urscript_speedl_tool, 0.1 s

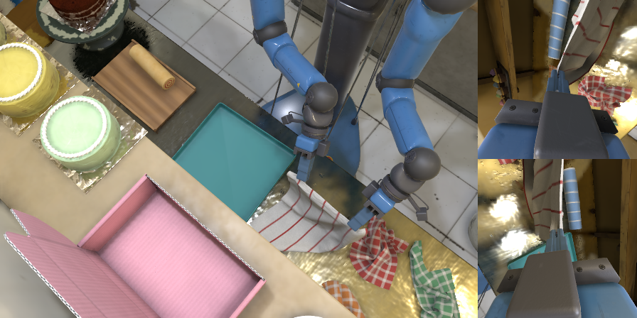R 117 1058 317, -17 71 -68, -51 -66 -55, 2. L 236 1029 179, -56 68 -47, 47 73 50, 2. Base. Camera 2078, -5 94 33, 100 5 0

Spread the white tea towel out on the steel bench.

speedl(in_tool([0.011, 0.151, -0.036, -0.39, -0.01, -0.16]), a=5) # right
rq_move(243) # right
speedl(in_tool([-0.003, -0.131, -0.015, 0.25, 0.00, 0.02]), a=5) # left
rq_move(245) # left
set_base([0.000, 0.000, 0.00])
